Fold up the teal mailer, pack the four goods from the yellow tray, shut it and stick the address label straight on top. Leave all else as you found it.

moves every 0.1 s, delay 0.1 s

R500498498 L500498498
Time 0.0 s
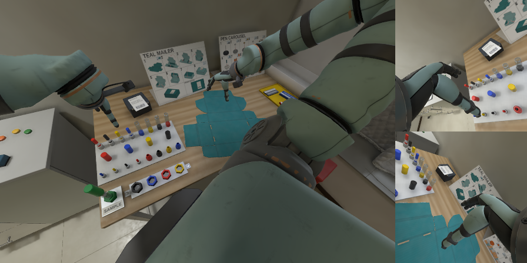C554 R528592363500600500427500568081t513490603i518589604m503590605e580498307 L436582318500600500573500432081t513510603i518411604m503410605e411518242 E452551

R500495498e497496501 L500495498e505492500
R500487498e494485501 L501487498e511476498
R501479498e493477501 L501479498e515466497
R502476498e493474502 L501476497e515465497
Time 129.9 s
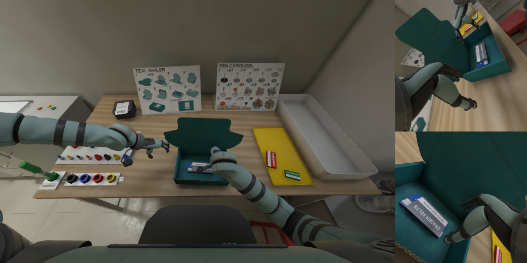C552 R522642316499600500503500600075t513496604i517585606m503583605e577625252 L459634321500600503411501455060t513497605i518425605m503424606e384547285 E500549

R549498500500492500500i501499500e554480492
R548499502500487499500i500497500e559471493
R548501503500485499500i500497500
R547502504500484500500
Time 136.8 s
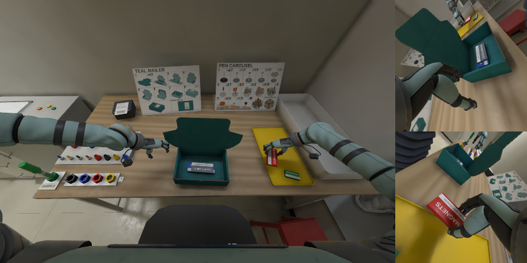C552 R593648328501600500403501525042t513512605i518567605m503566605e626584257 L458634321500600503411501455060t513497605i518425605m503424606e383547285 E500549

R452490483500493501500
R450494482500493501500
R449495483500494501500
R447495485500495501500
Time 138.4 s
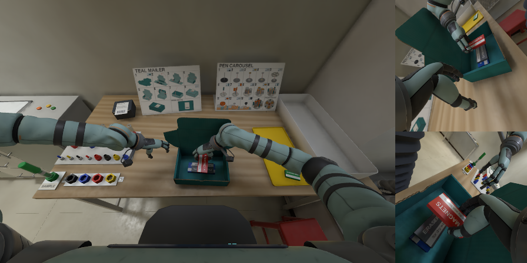C552 R508646320500600499400500504042t514512605i517567606m503566605e594599284 L459634321500600503411501455060t513497605i518425605m503424606e384547284 E500549

R500519499
R501514499
R501512499
R501507499
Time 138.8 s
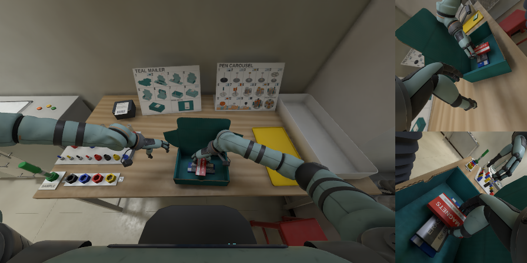C552 R506656321500600500400500504042t514512605i517567606m503566605e590604282 L458634321500600503411501455060t513497605i518425605m503424606e384547285 E500549

hold
hold
hold
hold
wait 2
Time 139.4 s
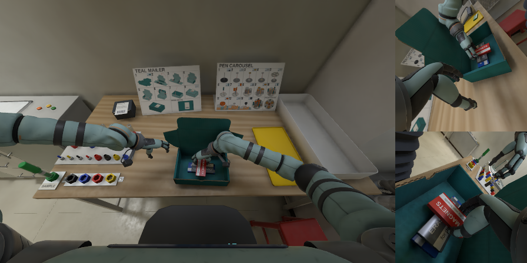C552 R507658321500600500400500504042t514512605i517567606m503566605e590604281 L458634321500600503411501455060t513497605i518425605m503424606e384547285 E500549

R502498499
hold
Rt500518496
hold
Rt500513498i500492499m500495499
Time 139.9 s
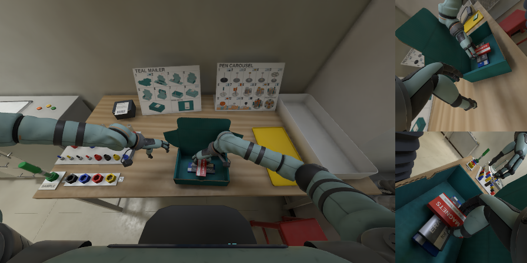C552 R507658320500600500400500504042t514512605i517567606m503566605e590604281 L458634321500600503411501455060t513497605i518425605m503424606e384547285 E500549

R500498499t500504500i500497500m500498500
R500497499t500499500i500501500m500501500
Rt500499500
R501496500t501499500i500502500m500502500
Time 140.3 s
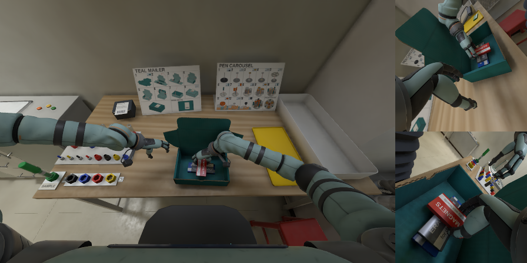C552 R507658320500600500400500504045t513510605i518568606m503567606e590604281 L458634321500600503411501455060t513497605i518425605m503424606e384547285 E500549

R501488499t501498500i500502500m500502500
R500479499t500494500i500505500m500505500
R500470499t499492500i500508500m500508500
R504465498
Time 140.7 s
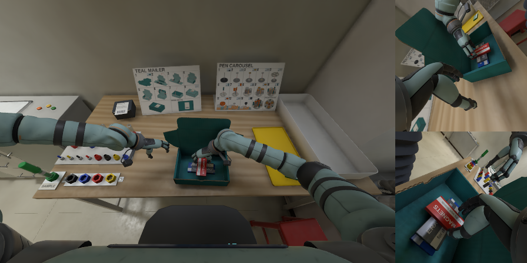C552 R507653321500600500400500504050t514508605i518571606m503570606e591602282 L458634321500600503411501455060t513497605i518425605m503424606e384547285 E500549

R523474494
R543488491e535490483
R551495489e537491476
R550496490499501500500e535488475
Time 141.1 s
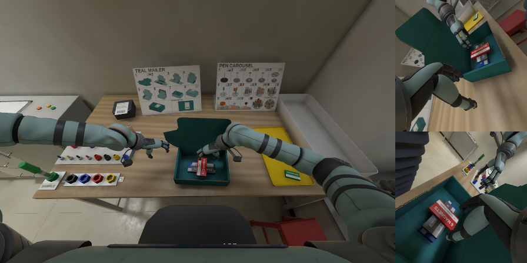C552 R517643318500600500400500504063t513501605i518577606m503577606e602596280 L459634321500600503411501455060t513497605i518425605m503424606e384547284 E500549

R547497494499506500500
R543499497500512500500
R539501499500516500500
R537501501499517500500
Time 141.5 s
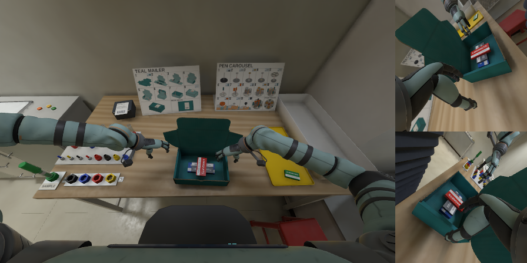C552 R537642316499600500401499514063t513501605i518577606m503577606e616591268 L458634321500600503411501455060t513497605i518425605m503424606e384548285 E500549

R536501502500518499500
R535501502500518499500
R534500502500518500500
R533500501500518500500
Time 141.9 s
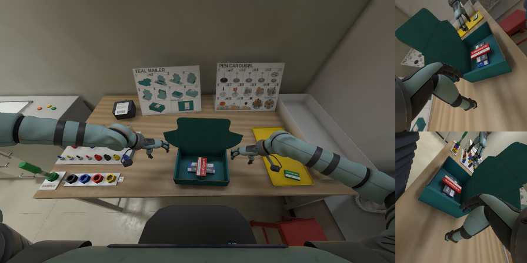C552 R554643317500600500409500540063t513501605i518577606m503577606e625586257 L458634321500600503411501455060t513497605i518425605m503424606e384548285 E500549

R531501498500518499500
R528501497500518499500
R526501496501519500500e507496478
R524501494501519500500e505498478
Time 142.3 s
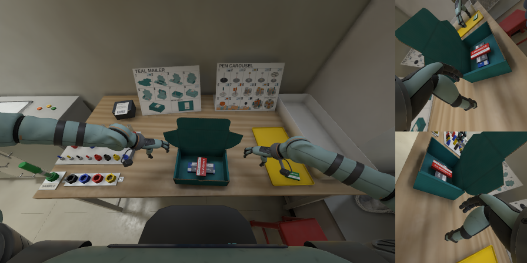C552 R568644317499600499424500565063t513501605i518577606m503577606e630581248 L458634321500600503411501455060t513497605i518425605m503424606e384548285 E500549

R524501494500518500500e504497480
R524501494500518499500
R524501494500518499500
R524501495500518500500
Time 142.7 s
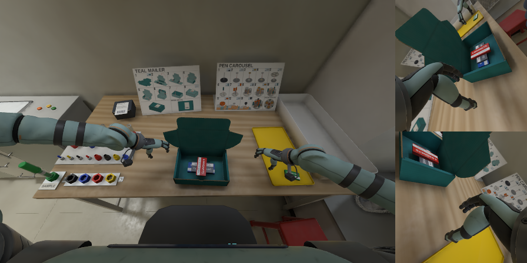C552 R577644315499600500442500582063t513501605i518577606m503577606e632579238 L458634321500600503411501455060t513497605i518425605m503424606e384547285 E500549

R524501495500518500500
R524501494500518499500
R524501494500518499500
R524501494500518499500
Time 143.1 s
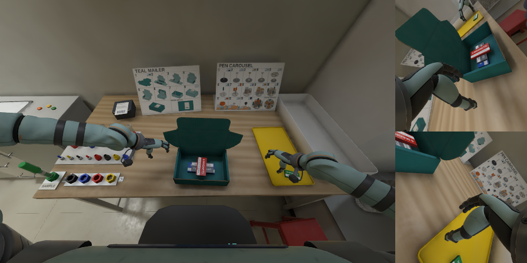C552 R590645313499600500471500596063t513501605i518577606m503577606e632579230 L458634321500600503411501455060t513497605i518425605m503424606e384547285 E500549

R524501494500518499500
R524501494500519500500
R524501495501519500500
R524502495501518499500
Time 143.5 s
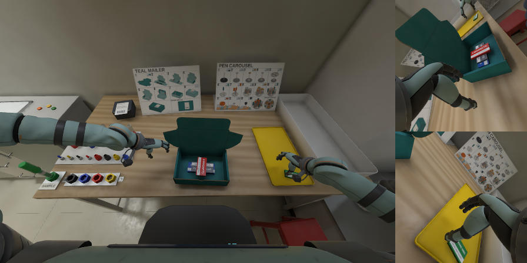C552 R601646310499600500499500600063t513501605i518577606m503577606e631581223 L458634321500600503411501455060t513497605i518425605m503424606e384547285 E500549

R525505494500517499500
R527511495500516499500
R530519496500510499500
R530523496
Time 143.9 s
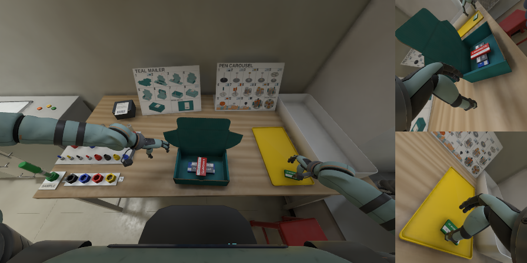C552 R612650308499600500526500597063t513501605i518577606m503577606e628585217 L458634321500600503411501455060t513497605i518425605m503424606e384547285 E500549

R518515497
R505504498
hold
hold
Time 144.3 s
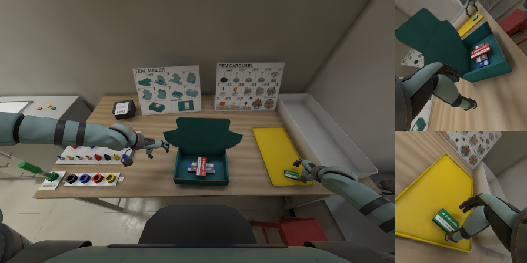C552 R621657307500600500528500596063t513501605i518577606m503577606e628586217 L458634321500600503411501455060t513497605i518425605m503424606e383547285 E500549

hold
hold
hold
R498498499
R498498499
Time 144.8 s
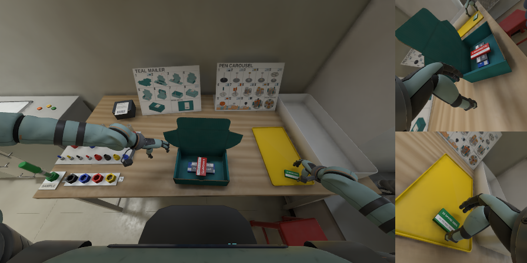C552 R621657307500600500528500596063t513501605i518577606m503577606e628586217 L458634321500600503411501455060t513497605i518425605m503424606e384547285 E500549

hold
hold
R499507500t500504500i500497500m500495500
R498516500500499500500
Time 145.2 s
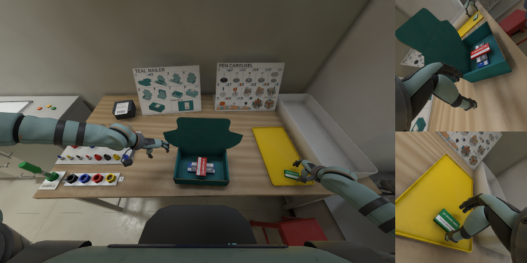C552 R620657307500600500528500596063t513501605i518577606m503577606e628587217 L458634321500600503411501455060t513497605i518425605m503424606e384547285 E500549

R497518500t500504500i500497500m500495500
R499516500t500504500i500497500m500495500
R499509499t500504500i500497500m500495500
Rt500504500i500497500m500495500
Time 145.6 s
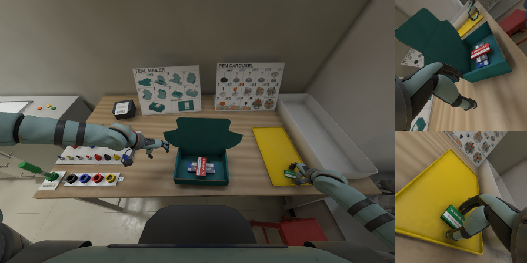C552 R620665308500600500527500596053t513506605i518573606m503570605e625592218 L458634321500600503411501455060t513497605i518425605m503424606e384547285 E500549

Rt500504500i500497500m500495500
Rt500504500i500497500m500495500
R500500499t500504500i500496500m500495500
Rt500504500i500496500m500495500
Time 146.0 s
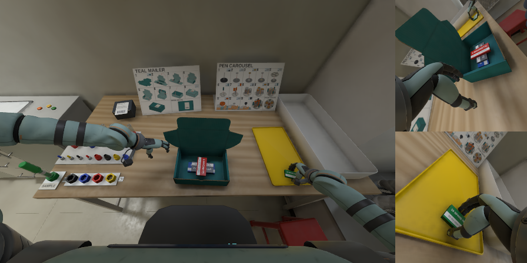C552 R620665308500600501527499596045t513510605i517570606m503565605e625592218 L458634321500600503411501455060t513497605i518425605m503424606e384548285 E500549

Rt500504500i500496500m500495500
Rt500504500i500495500m500495500
Rt500504500m500495500
Rt500500499i500494500m500499500
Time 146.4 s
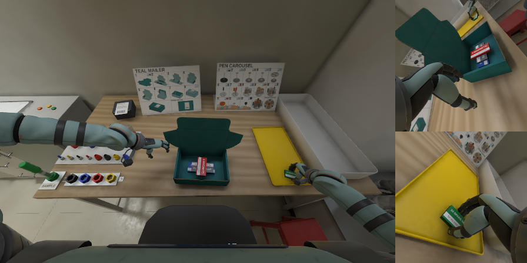C552 R620665308500600500527500596039t513512605i517566606m503560606e625592218 L458634321500600503411501455060t513497605i518425605m503424606e384548285 E500549

Ri500494500
Ri500493500
Ri500493499
Rt500501501i500492500
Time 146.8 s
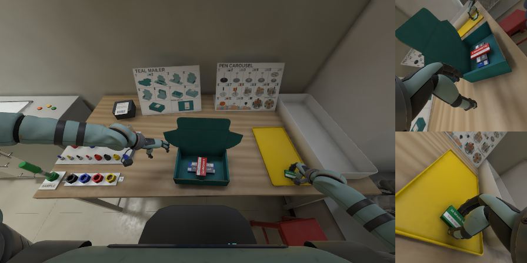C552 R620665308500600501527499596037t513511604i517562606m503560606e625592218 L458634321500600503411501455060t513497605i518425605m503424606e384548285 E500549

Ri500493500
Rt500505500i500497499m500498499
Rt501512499i500493498m500496499
Rt501518497i500490496m500494498
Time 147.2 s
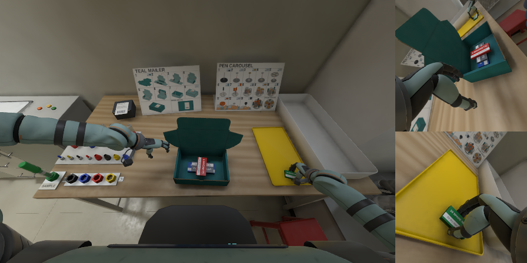C552 R620665308500600501527499596036t513511605i518559606m503560605e625592218 L458634321500600503411501455060t513497605i518425605m503424606e384548285 E500549

Rt501518497i500488497
Rt501518497i500488497m501494499
hold
Ri499488497
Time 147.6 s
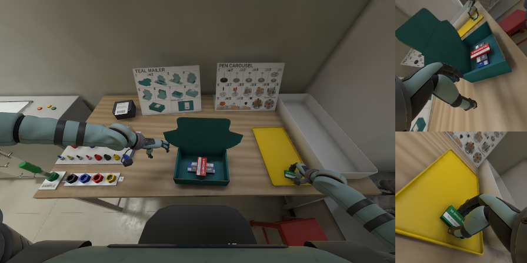C552 R620665308500600500527500596033t513513605i518558605m504558605e625592218 L458634321500600503411501455060t513497605i518425605m503424606e384548285 E500549

Rm500494498
hold
R500498498
R500489498
R498478500
R486467502500499500500
R472462503500498500500
